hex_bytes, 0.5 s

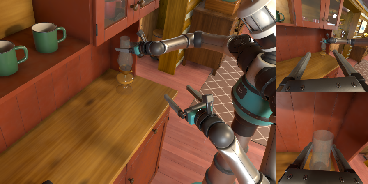R -27 663 1254, -73 33 60, 61 -9 78, 65. L 187 553 731, -42 7 91, 89 -18 42, 80. Camera 949, 5 61 79, 100 -8 0

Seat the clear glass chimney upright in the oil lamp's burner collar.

7EC7FC7F58E780D7E843C8007FF7FF800800800000
